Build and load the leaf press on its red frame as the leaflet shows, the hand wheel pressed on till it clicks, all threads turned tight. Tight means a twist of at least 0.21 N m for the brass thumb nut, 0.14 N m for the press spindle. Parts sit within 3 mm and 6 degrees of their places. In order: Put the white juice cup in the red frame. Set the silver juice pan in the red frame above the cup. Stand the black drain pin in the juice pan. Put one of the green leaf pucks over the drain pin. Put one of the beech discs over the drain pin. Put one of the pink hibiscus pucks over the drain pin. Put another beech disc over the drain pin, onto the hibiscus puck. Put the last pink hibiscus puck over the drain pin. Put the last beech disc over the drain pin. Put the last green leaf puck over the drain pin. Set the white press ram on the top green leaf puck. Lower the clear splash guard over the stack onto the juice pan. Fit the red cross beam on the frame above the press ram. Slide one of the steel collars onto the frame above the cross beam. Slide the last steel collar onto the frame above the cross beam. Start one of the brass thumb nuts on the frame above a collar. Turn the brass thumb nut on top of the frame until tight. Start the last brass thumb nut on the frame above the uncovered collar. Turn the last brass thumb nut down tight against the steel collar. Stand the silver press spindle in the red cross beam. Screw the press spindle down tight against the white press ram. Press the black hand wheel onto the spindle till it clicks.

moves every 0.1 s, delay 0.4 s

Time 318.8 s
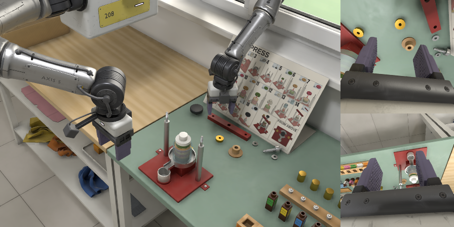C538 R469666428500600500432500573060e391595435 L549713526500600500599500514065e590620578

L513522514499481499497
L506510507500490500500
L502503502500496500497
hold
L500500500500501500497
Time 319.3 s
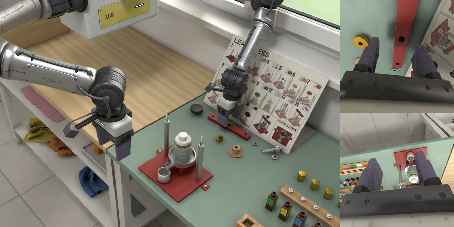C538 R469666428500600500432500573060e391595435 L561734539500600500573500569056e590634593

hold
L500500500500500500497
hold
L500500500500500500497
hold
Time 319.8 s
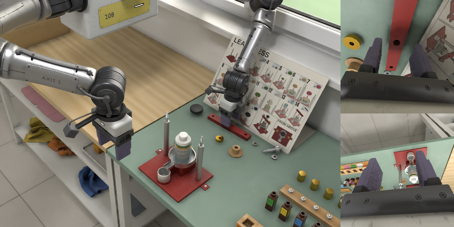C538 R469666428500600500432500573060e391595435 L562736540500600500569500573050e590636595

L500500500500500500497
L500503499
L500507499
L500513500
L500517500
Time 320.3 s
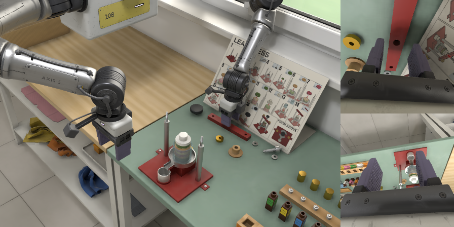C538 R469666428500600500432500573060e391595435 L562736540500600500569500573041e590636595

L499515500
L499510499
hold
hold
hold
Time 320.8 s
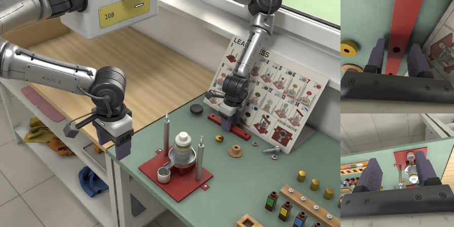C538 R469666428500600500432500573060e391595435 L562742540500600500569500573041e589639594

L500500500500500500460
hold
hold
hold
hold
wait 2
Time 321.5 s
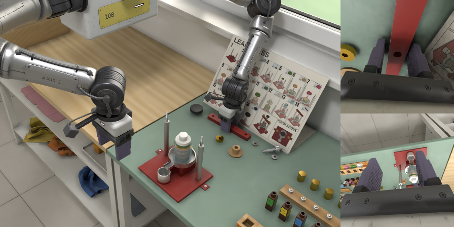C538 R469666428500600500432500573060e391595435 L562744540500600500569500573041e588641593

hold
L499496499
L497489496
L492477489
L486465481500501500500
L479458474
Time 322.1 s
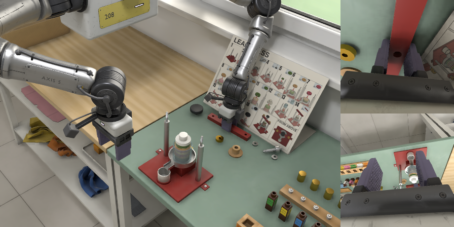C538 R469666428500600500432500573060e391595435 L561744540500600500569500573028e588641593

L475455471
L473454468500501500500e499479471
L472453467
L472453467500501500500
L472454467501501500500
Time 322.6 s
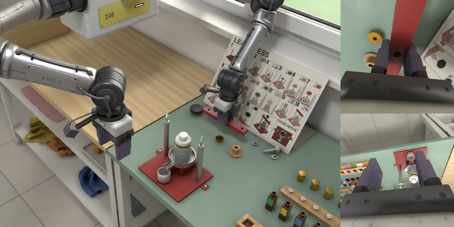C538 R469666428500600500432500573060e391595435 L554728531500600500569500572028e590635589

L471455466501502500500
L470456464
L469461463499501500500
L467467460499501500500e479484458
L465479459500502501500e474490456
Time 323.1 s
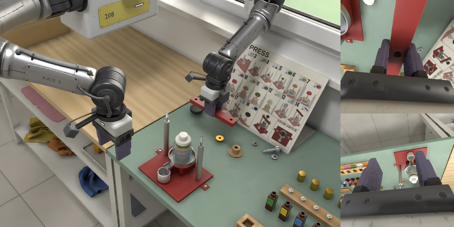C538 R469666428500600500432500573060e391595435 L539703514500600501571499571028e588624573

L465492459e471499458
L471504467500501500500
L481510479
L491510490
L498505496
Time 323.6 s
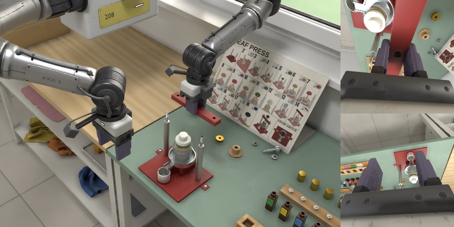C538 R469666428500600500432500573060e391595435 L521687493500600501573500569028e578616551

hold
hold
hold
L500501500
L501504500
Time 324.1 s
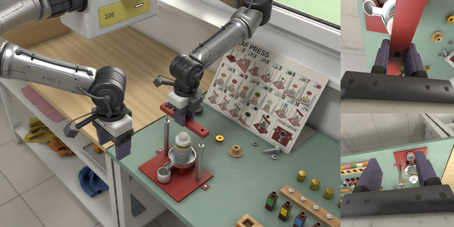C538 R469666428500600500432500573060e391595435 L514690485500600501573499568028e569619541

L501507500
L501510500
L500512500
L500512500
L500509500499501500500
L500505500
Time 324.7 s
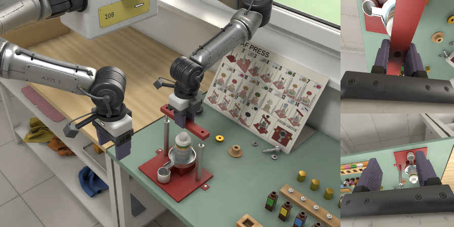C538 R469666428500600500432500573060e391595435 L514693485500600500573500568028e569621541

L500502500500500500500
hold
hold
hold
hold
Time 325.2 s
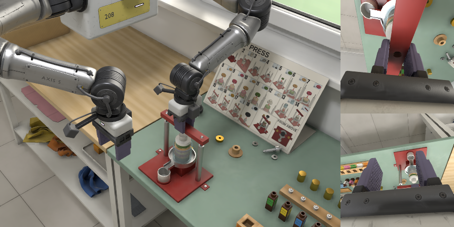C538 R469666428500600500432500573060e391595435 L514698485500600500574500568028e568624541

L500500500
L500501500
L500503500
L500504500
L500505500
L500505500
L500505500
L500505500
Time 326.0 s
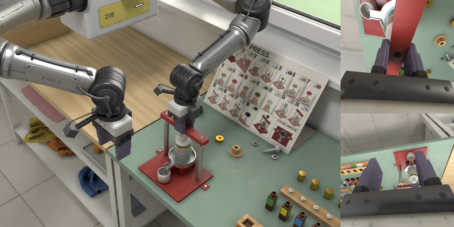C538 R469666428500600500432500573060e391595435 L514699485500600500573500568028e568625541

L500504500
hold
hold
hold
L500500500500500500510
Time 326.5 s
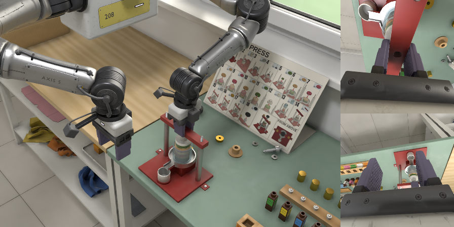C538 R469666428500600500432500573060e391595435 L514701485500600500573500568028e567627541

L500500499500500500507
hold
L500500500
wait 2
L501496500
L501488501
L506476503500501500500
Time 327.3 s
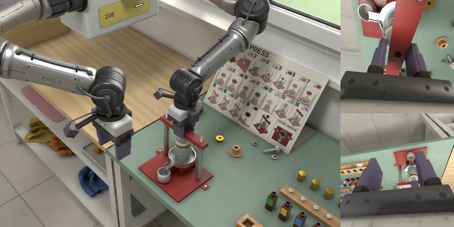C538 R469666428500600500432500573060e391595435 L514702485500600500573500568035e567627541

L513464506500503500500e514474510
L525462511500506500500e520470518
L538468517500508500500
L547484523501510500500
L551502525501511500500
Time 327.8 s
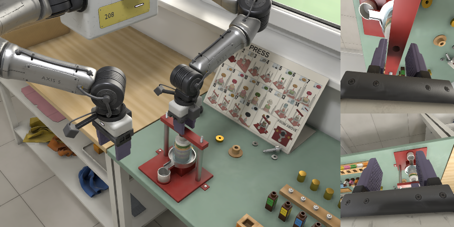C538 R468666428500600500432500573060e391595435 L515697486500600500574500568035e569624542

L550520524500511500500
L548532523500510500500e517513536
L545540522500510500500e512516530
L543544520500510500500e508517524
L541546519500509500500
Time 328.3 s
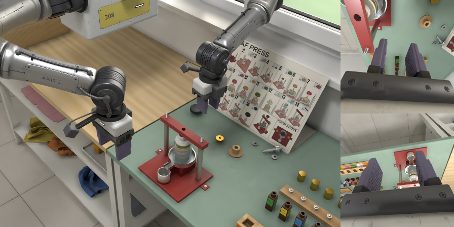C538 R469666428500600500432500573060e391595435 L536685495500600500583500555035e582614558

L541546519500508500500
L540546519500509500500
L539545518500509500500
L536544517500508499500
L532543515500506499500
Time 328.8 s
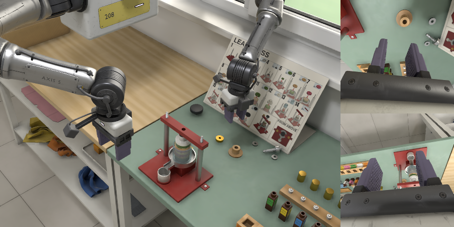C538 R469666428500600500432500573060e391595435 L559706506500600500592500539035e588622573

L524537511499505500500
L515527507499504500500e496512498
L507516503e497507496
L503506500
hold
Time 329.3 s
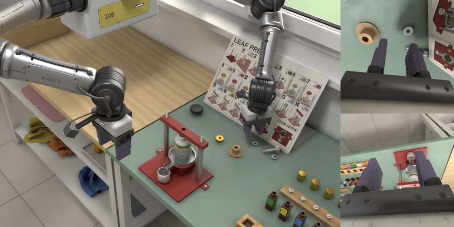C538 R469666428500600500432500573060e391595435 L579730515500600501597500526035e588635580

hold
hold
L499503500
L499507500
L499512500
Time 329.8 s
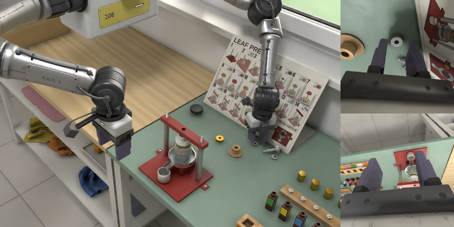C538 R469666428500600500432500573060e391595435 L584738517500600500598500522035e586639580

L499514500
L499512500
L500507500
L500503500
hold
